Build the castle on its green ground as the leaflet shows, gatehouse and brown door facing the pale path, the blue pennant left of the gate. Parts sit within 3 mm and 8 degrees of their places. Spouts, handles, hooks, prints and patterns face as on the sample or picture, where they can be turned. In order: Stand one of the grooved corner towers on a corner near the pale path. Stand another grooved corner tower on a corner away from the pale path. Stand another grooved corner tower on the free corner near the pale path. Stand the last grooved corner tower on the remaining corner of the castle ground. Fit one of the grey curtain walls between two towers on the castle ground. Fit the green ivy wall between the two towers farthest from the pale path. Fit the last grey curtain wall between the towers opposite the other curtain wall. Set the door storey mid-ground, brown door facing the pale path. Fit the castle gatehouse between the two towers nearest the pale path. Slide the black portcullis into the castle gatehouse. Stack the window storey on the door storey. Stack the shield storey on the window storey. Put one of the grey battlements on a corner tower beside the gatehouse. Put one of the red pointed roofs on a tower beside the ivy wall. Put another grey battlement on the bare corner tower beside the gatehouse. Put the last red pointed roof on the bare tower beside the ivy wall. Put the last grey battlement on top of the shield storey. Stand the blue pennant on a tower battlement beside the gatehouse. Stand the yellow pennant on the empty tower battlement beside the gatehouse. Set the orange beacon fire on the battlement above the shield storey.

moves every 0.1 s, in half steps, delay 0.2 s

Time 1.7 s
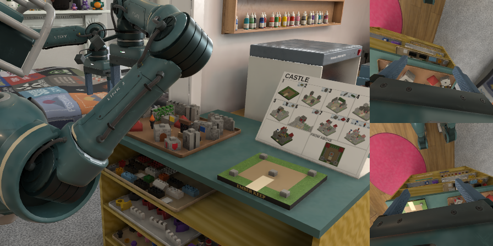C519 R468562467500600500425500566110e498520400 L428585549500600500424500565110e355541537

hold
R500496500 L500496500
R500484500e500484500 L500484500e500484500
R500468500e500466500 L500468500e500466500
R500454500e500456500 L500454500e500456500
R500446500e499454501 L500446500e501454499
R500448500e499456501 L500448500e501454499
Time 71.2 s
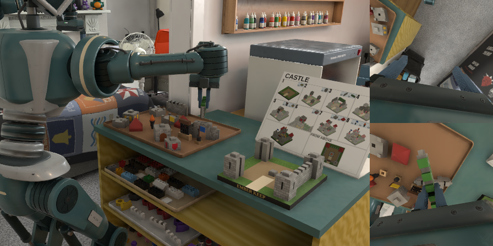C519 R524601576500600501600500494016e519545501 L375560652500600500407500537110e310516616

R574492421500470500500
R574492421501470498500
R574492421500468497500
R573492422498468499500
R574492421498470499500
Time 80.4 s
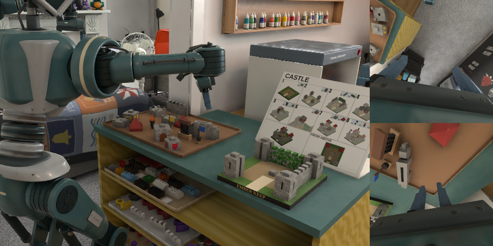C519 R522605598525597503487500599027e518544524 L375559652500600500407500537110e311516616

R434502595502472494500e469496588
R434502595503472492500e462494586
R436502592503474492500
R436502592505474494500
R432502594505474494500
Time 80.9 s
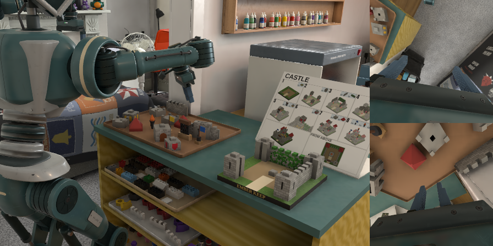C519 R505606623530595512463500593027e509543548 L375560652500600500407500537110e311516616

R432502594505474494500
R433502593505474494500
R434502595507474493500
R436504592506474495500
R439508584505476494500
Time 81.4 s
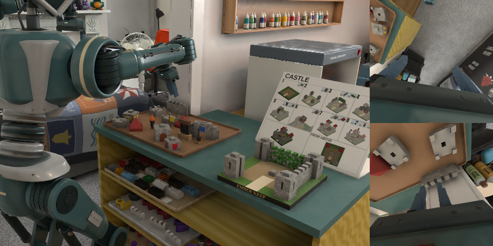C519 R488606648531592522442500581027e493545567 L375560652500600500407500537110e311516616

R450516570504480495500
R464526550504486498500
R479528532504492498500
R492524514
R499514504
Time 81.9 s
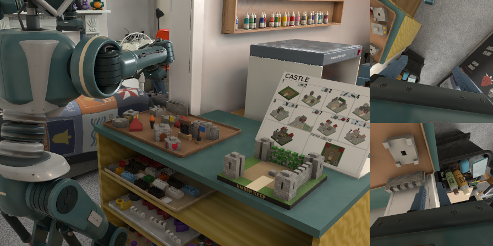C519 R474611667530590531429500570027e477551578 L375560652500600500407500537110e311516616

hold
hold
R502506501
R505514504
R508526506
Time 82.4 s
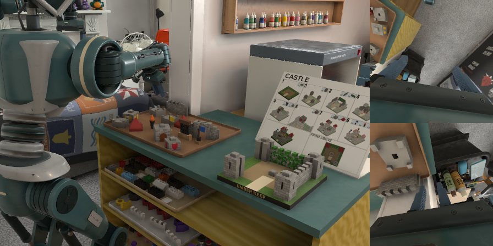C519 R474613668530590532428500570027e476552579 L375560652500600500407500537110e311516616

R511534508500502500500
R513536507
R509532504500502500500
R507526500
R505522496
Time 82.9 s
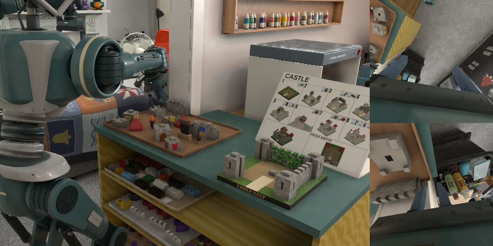C519 R476621669530590531429500570027e473557580 L375560652500600500407500537110e311516616

R507512493
R510504490
R513500489
R515500486
R520500480
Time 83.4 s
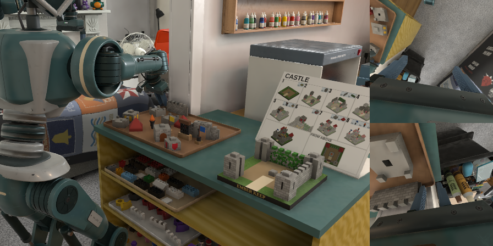C519 R478625668530590531429500570027e476558578 L375560652500600500407500537110e311516616

R524498473
R531498468
R535500466
R536500464
R536500464
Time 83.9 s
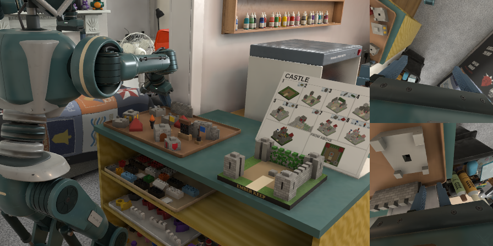C519 R485625661531590531429500570027e486556573 L375560652500600500407500537110e311516616

R536498464
R534498463
R534500463
R536500464
R536500464
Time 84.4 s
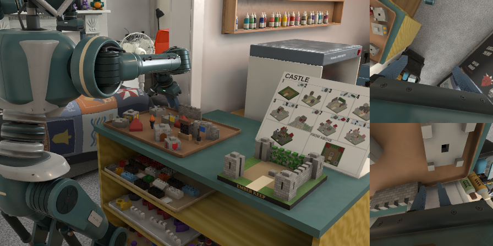C519 R494624651531590531429500570027e497554564 L375560652500600500407500537110e311516616

R536500464
R536500464
R536498464
R536498464
R533500465
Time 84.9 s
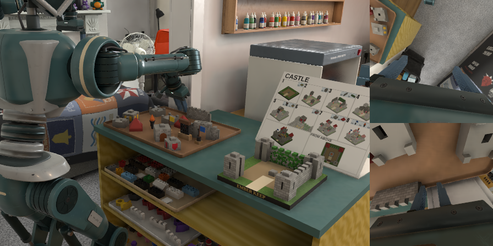C519 R503624642530590531429500570027e505553554 L375560652500600500407500537110e311516616

R531500468
R527500473
R520500480
R511500488
R505494496
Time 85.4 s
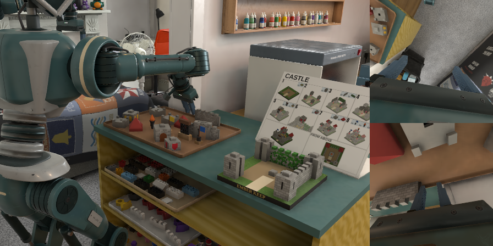C519 R511624633530590531429500570027e511552546 L375560652500600500407500537110e311516616

R498488503
R494484505
R494486505
hold
R499498502
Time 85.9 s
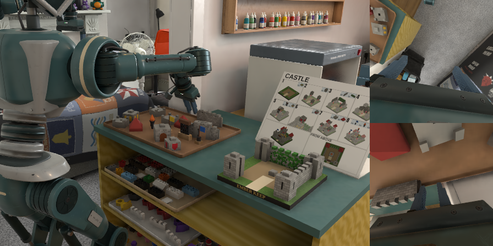C519 R512621633530590531429500571027e511551546 L375560652500600500407500537110e311516616

hold
hold
R500490497
R497480493500502500500
R498476486499510502500
R495480479496520505500e500484500
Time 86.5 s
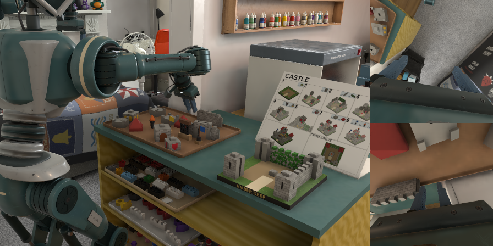C519 R511620633531590531429500571027e511550545 L375560652500600500407500537110e311516616

R494484474495528506500e499482502
R495486469494534508500
R499490467493536510500
R505492466495538511500
R511494468495538511500
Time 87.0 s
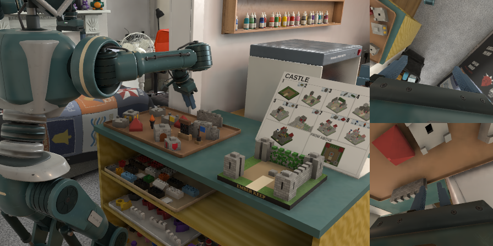C519 R510615626532593521447499585027e511547544 L375560652500600500407500537110e311516616

R514494471496538509500
R519494474496538509500
R520494475497536510500
R521496478499536512500
R522496479499538512500
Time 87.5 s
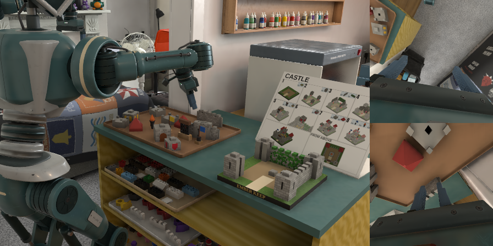C519 R513613618528596507480499598027e512546542 L375560652500600500407500537110e311516616

R523496482499538512500
R524494483499538512500
R525494486500538510500
R525496489502538511500
R525496489502536511500
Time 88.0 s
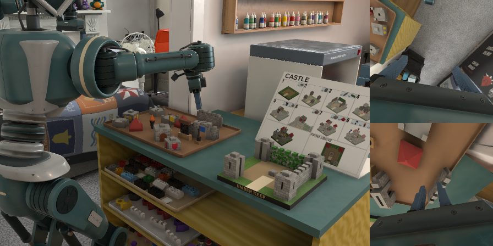C519 R519612613518598498515499599027e513547540 L375560652500600500407500537110e311516616

R526496491503536510500
R527496497503538510500
R526498504505538511500
R522502511506536509500
R521504512504532508500
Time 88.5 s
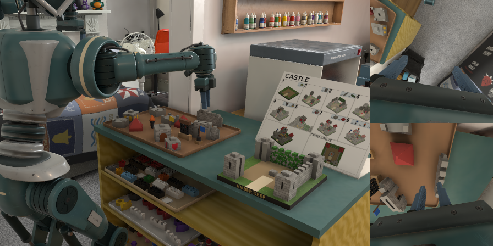C519 R526611611508600496548500588027e514548540 L375560652500600500407500537110e311516616

R519508511503526507500
R516512512504520505500
R511516508
R506516505
R503510502
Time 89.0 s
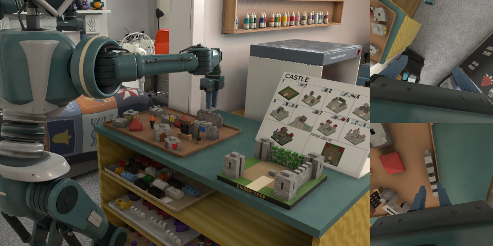C519 R531613614500600499568501574027e512551543 L375560652500600500407500537110e311516616

R502504501
hold
hold
R498506499500502500500
R497514498
R497526498
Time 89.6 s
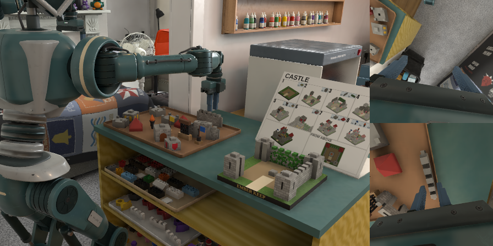C519 R532615615501600499568500574027e512551543 L375560652500600500407500537110e311516616

R498532499
R500530500
R502526501
R500520500
R500514500
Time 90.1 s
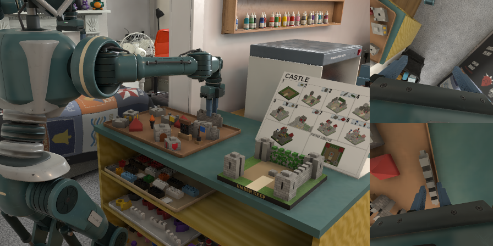C519 R531621614501600499568500573027e512554544 L375560652500600500407500537110e311516616

hold
hold
hold
R500500500502500501482
hold
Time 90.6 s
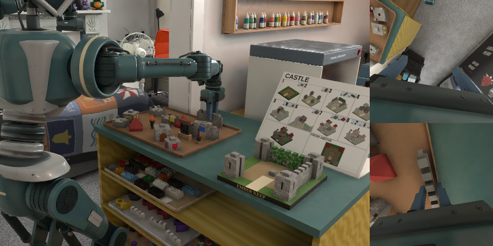C519 R531624614501600499568500573027e512555544 L375560652500600500407500537110e311516616

hold
hold
R500494500
R500486500
R501472491500504500500
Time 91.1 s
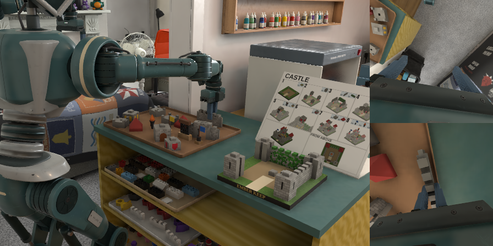C519 R531624614500600500568500573016e512555543 L375560652500600500407500537110e311516616

R505456476500508500500
R510450455500516500500e523470450
R511454434500526500500e526470430
R514466419499534502500
R516476413499538502500
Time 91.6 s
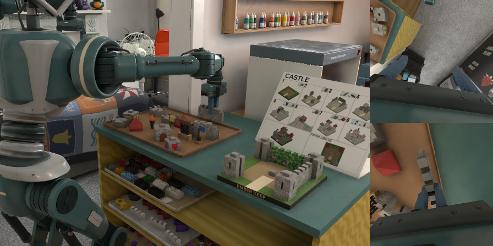C519 R533615608501600500574500567016e516549533 L375559652500600500407500537110e311515616

R516480413500538500500
R515482414500536500500
R516484413499536502500
R518486414499538502500
R518486414499538502500
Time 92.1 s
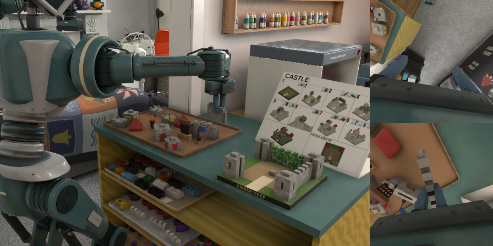C519 R536609585500600500592500538016e520548510 L375560652500600500407500537110e311516616

R515484414500536500500
R515484414500536500500
R516486413500536500500
R518486414499536502500
R516486413499538502500
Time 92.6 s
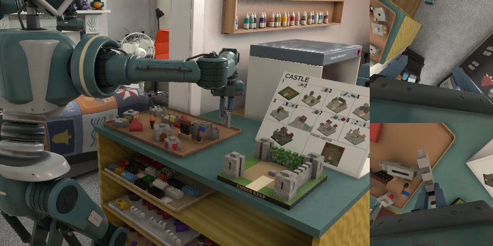C519 R541605562500600500600500505016e517550489 L375560652500600500407500537110e311516616

R516484416500538500500
R516484416498536499500
R516484413498536499500e469516443
R516486413500536500500e468522445
R516486413500536500500
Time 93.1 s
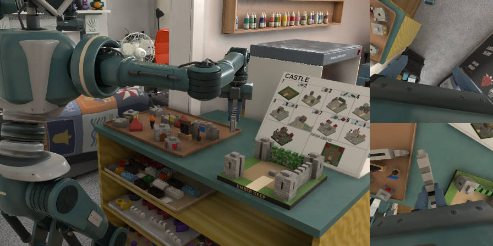C519 R545601539500600499596500471016e510553471 L375560652500600500407500537110e311516616

R515486414499536502500
R515490417499536502500
R516496423500534500500
R513504433498528499500e474514471
R509516450498520499500
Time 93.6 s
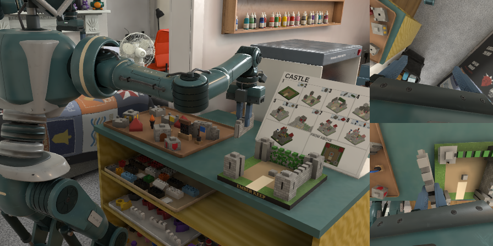C519 R549598516499600500581500441016e501556459 L375560652500600500407500537110e311516616

R506522467500512500500
R504520484
R501514496
hold
hold
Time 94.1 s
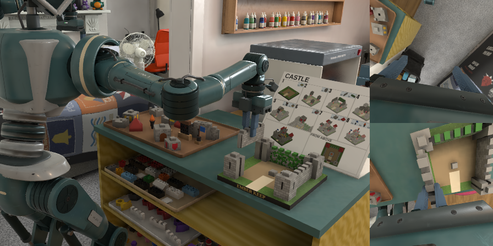C519 R551602506499600499572500431016e498558455 L375560652500600500407500537110e310516616

hold
R500500500
R500504500
R503508500
R503510500501500498500
R502510501
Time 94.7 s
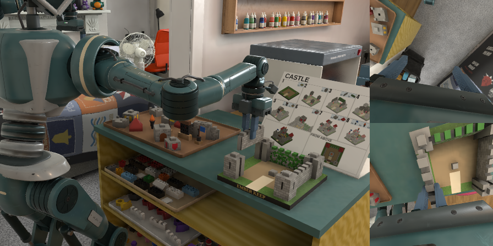C519 R551603506499600499572500431016e498558455 L375560652500600500407500537110e310516616

R500510500
R500510500
R500512500
R500510500
R500510500
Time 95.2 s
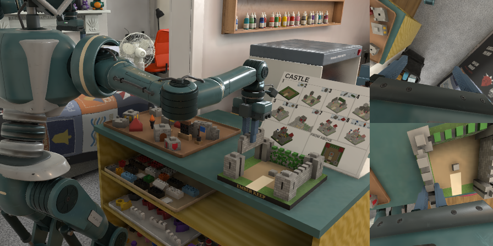C519 R551606506500600500573500431016e497558454 L375560652500600500407500537110e310516616

R500510500
R500510500
R500510500
R500510500
R500510500
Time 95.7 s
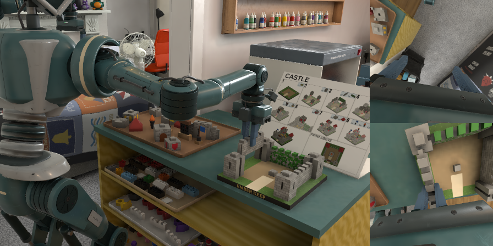C519 R551609506500600500573500431016e497558454 L375560652500600500407500537110e310516616

R500512500
R500512500
R500510500
R500510500
R500510500
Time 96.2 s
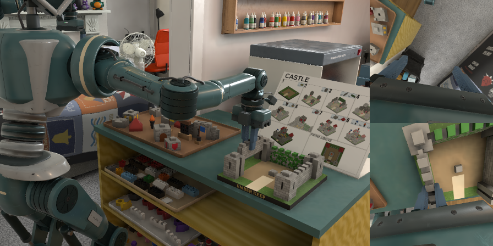C519 R551612506500600500573500431016e497558454 L375560652500600500407500537110e310516616

R500510500
R500510500e498506499
R500510500e498506499
R500510500e498506499
R500510500
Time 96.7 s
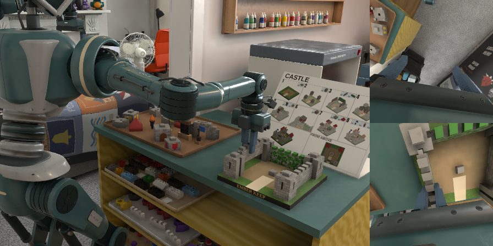C519 R551615506500600500573500431016e497559454 L375560652500600500407500537110e311516616

R500510500
R502510501
R500510500
R500510500
R500510500
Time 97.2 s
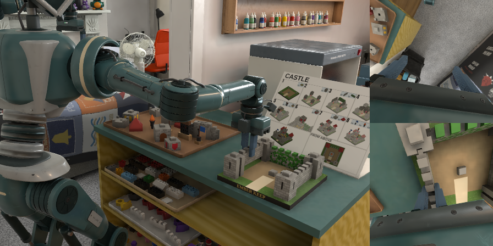C519 R551618506500600500573500431016e497559454 L375560652500600500407500537110e311516616

R500512500
R500512500
R500510500
R500508500
R500506500
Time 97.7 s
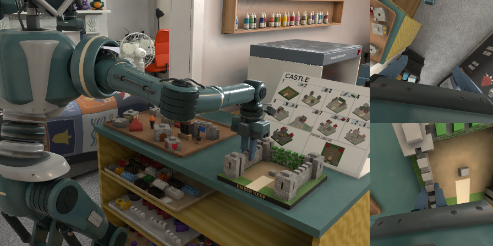C519 R551621506500600500573500431016e497559454 L375560652500600500407500537110e311516616

hold
R500500500
hold
hold
hold
hold
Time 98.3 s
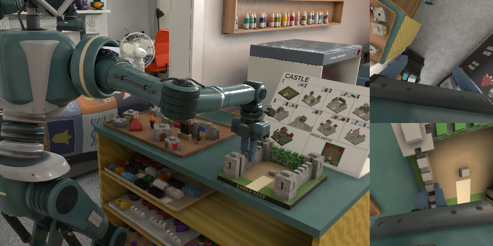C519 R551621506500600500573500431016e497559455 L375560652500600500407500537110e311516616

hold
R500500500500500500510
R500500500500500500508
hold
hold
hold
